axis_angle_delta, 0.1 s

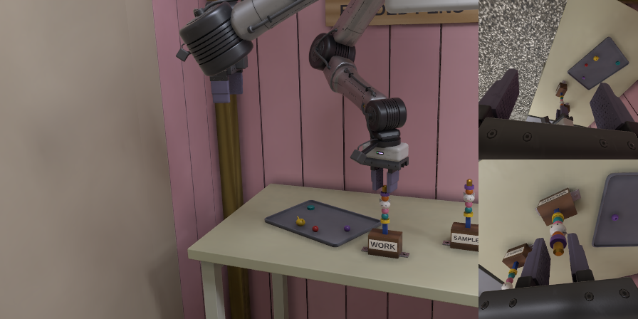R 98 -77 179, 0 0 -100, 92 -39 1, 26. L 449 8 421, 0 0 -100, 0 -100 0, 94. Base. Camera 23 1317 665, 29 -92 -28, -96 -28 -6

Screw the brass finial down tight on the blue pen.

right position: -0.1 0.0 0.0; rotation: 0.32 0.63 -0.71 0.7; gripper: 1.0
left position: 0.0 0.0 0.0
base: 0.0 0.0 0.0
